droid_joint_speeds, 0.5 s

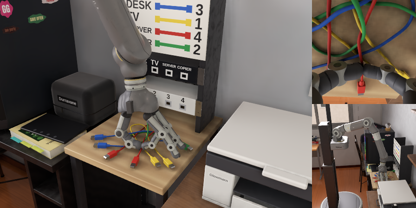R joints 23 65 -6 93 -27 30 59, 515 -311 13, -14 -20 -97, 29 -94 16, 0, tips 0 -14 158, 30 109 170, 0 7 160, -30 105 171. Torso joints 912. Camera -58 -725 495, 76 49 -44, 54 -84 0

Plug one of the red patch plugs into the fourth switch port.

[0.00, 0.00, 0.00, 0.00, 0.00, 0.00, 0.00, 0.84, 0.000, -0.016, 0.001, 0.000, 0.012, -0.009, 0.000, 0.023, 0.004, 0.000, 0.019, -0.016, 0.000]
